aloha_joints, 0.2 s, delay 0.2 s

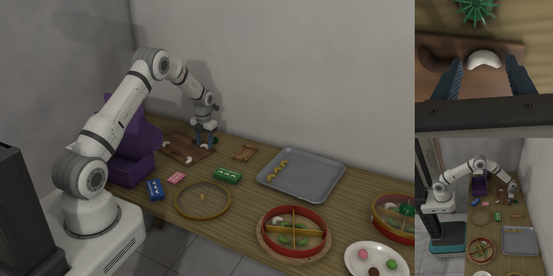R joints 0 55 80 0 45 4, 701 2 29, 1 0 -100, -8 -100 0, 52. Torso joints 519. Base. Camera -420 -696 835, 74 45 -51, 50 -87 -4
[-0.002, 0.964, 1.388, 0.006, 0.784, 0.078, 0.47, 0.519, 0.000, 0.000, 0.000]

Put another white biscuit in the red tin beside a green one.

[-0.002, 0.977, 1.386, 0.005, 0.774, 0.078, 0.47, 0.519, 0.000, 0.000, 0.000]
